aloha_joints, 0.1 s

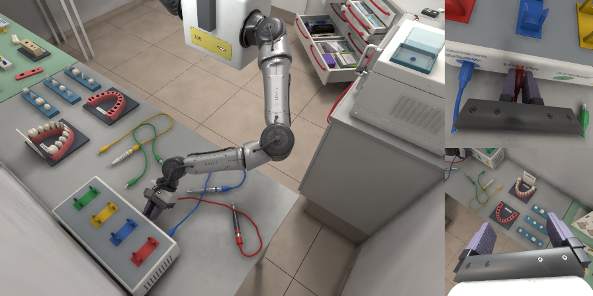R joints 55 117 -33 112 -43 63 -44, 348 -501 1294, 63 41 -66, 67 -72 19, 94. L joints 59 40 -80 88 17 -52 -108, 674 239 860, 78 3 -62, 3 -100 0, 16. Torso joints 336. Base. Camera 827 646 1688, -49 -38 -79, -63 78 1
[1.034, 0.700, -1.401, 1.537, 0.300, -0.911, -1.881, 0.17, 0.952, 2.041, -0.568, 1.947, -0.759, 1.104, -0.760, 1.00, 0.336, 0.000, 0.000, 0.000]

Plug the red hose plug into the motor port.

[1.031, 0.701, -1.399, 1.540, 0.295, -0.907, -1.876, 0.37, 0.952, 2.041, -0.568, 1.947, -0.759, 1.103, -0.759, 1.00, 0.336, 0.000, 0.000, 0.000]
